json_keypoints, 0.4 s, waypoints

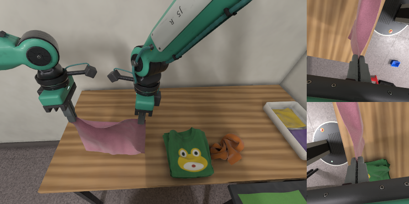R 428 23 1048, -10 16 -98, 99 -3 -11, 2. L 429 235 1074, -12 1 -99, -99 -10 12, 2. Base. Head -3 46. Camera 135 -2 1433, 69 -4 -72, -5 -100 0
{"right": {"points": [439.8, 3.5, 1166.1, 416.9, 22.9, 1049.4, 438.7, 22.2, 1047.1]}, "left": {"points": [442.9, 233.2, 1193.0, 417.8, 233.9, 1075.1, 439.4, 236.1, 1072.5]}, "base": [0.0, 0.0, 0.000], "head": [-0.052, 0.800]}

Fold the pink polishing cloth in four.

{"right": {"points": [407.4, 13.1, 1168.6, 375.1, 19.5, 1052.7, 396.6, 19.6, 1048.7]}, "left": {"points": [408.6, 236.9, 1180.5, 376.0, 235.4, 1064.5, 398.2, 236.4, 1060.4]}, "head": [-0.053, 0.800]}
